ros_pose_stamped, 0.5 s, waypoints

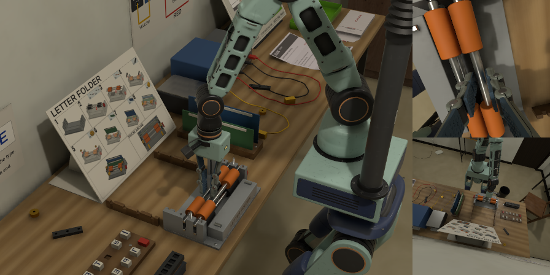R 332 178 72, 1 0 -100, 100 0 1, 18. Base. Camera -250 1302 1150, 38 -72 -58, -89 -46 0
pose: {position: {x: 0.3319, y: 0.1778, z: 0.0718}, orientation: {x: 0.707, y: 0.707, z: 0.005, w: 0.002}}
gripper: {position: 0.0181}
base: {forward: 0.0000, left: 0.0000, turn_left: 0.000}

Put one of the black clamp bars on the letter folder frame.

pose: {position: {x: 0.3317, y: 0.1779, z: 0.1018}, orientation: {x: 0.707, y: 0.707, z: 0.005, w: 0.002}}
